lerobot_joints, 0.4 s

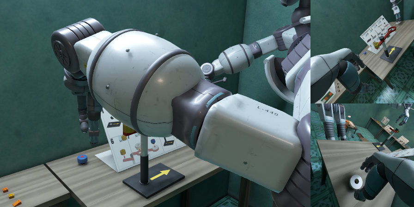R joints 116 72 -119 101 -53 61 85, 548 -385 76, 1 0 -100, -26 97 0, 80, tips 21 8 153, 34 108 155, 9 108 154. L joints 147 103 -110 113 106 -73 -30, 504 549 341, 0 0 -100, -76 64 0, 60, tips 21 -18 153, 34 -98 155, 9 -99 154. Torso joints 477. Camera 33 1043 627, 48 -82 -31, -86 -51 1
{"right_j1.pos": 115.8, "right_j2.pos": 72.3, "right_j3.pos": -118.7, "right_j4.pos": 101.5, "right_j5.pos": -53.1, "right_j6.pos": 60.6, "right_j7.pos": 84.7, "right_grip.pos": 67, "right_thumb_x.pos": 21.4, "right_thumb_y.pos": 7.7, "right_thumb_z.pos": 152.8, "right_index_x.pos": 34.1, "right_index_y.pos": 107.7, "right_index_z.pos": 154.7, "right_middle_x.pos": 8.9, "right_middle_y.pos": 108.1, "right_middle_z.pos": 154.2, "left_j1.pos": 147.0, "left_j2.pos": 103.2, "left_j3.pos": -109.8, "left_j4.pos": 113.0, "left_j5.pos": 106.2, "left_j6.pos": -72.6, "left_j7.pos": -29.6, "left_grip.pos": 50, "left_thumb_x.pos": 21.3, "left_thumb_y.pos": -17.7, "left_thumb_z.pos": 153.3, "left_index_x.pos": 33.6, "left_index_y.pos": -97.7, "left_index_z.pos": 154.6, "left_middle_x.pos": 8.8, "left_middle_y.pos": -98.5, "left_middle_z.pos": 154.2, "t1.pos": 477.4}

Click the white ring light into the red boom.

{"right_j1.pos": 115.0, "right_j2.pos": 72.2, "right_j3.pos": -118.7, "right_j4.pos": 101.3, "right_j5.pos": -53.2, "right_j6.pos": 59.9, "right_j7.pos": 84.2, "right_grip.pos": 67, "right_thumb_x.pos": 21.4, "right_thumb_y.pos": 8.0, "right_thumb_z.pos": 152.8, "right_index_x.pos": 34.1, "right_index_y.pos": 107.6, "right_index_z.pos": 154.6, "right_middle_x.pos": 8.8, "right_middle_y.pos": 107.5, "right_middle_z.pos": 154.3, "left_j1.pos": 147.0, "left_j2.pos": 103.2, "left_j3.pos": -109.8, "left_j4.pos": 113.0, "left_j5.pos": 106.2, "left_j6.pos": -72.6, "left_j7.pos": -29.6, "left_grip.pos": 50, "left_thumb_x.pos": 21.5, "left_thumb_y.pos": -18.0, "left_thumb_z.pos": 153.3, "left_index_x.pos": 33.6, "left_index_y.pos": -97.9, "left_index_z.pos": 154.6, "left_middle_x.pos": 8.7, "left_middle_y.pos": -98.6, "left_middle_z.pos": 154.2, "t1.pos": 477.2}
